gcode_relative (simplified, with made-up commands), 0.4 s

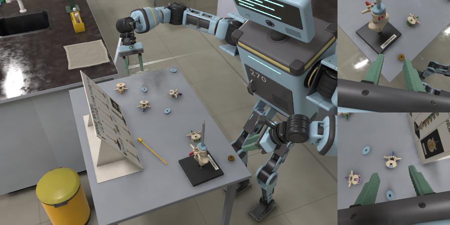R 522 -450 187, 17 48 -86, 94 -34 0, 56. L 448 199 179, 23 -63 -74, -94 -34 -1, 38. Base. Camera 1137 655 1057, -44 -60 -67, -80 61 -2

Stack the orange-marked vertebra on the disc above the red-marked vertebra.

T1 G91 G1 X7.6 Y-75.2 Z-55.1 A-0.4 B0.0 C0.0 S56.5
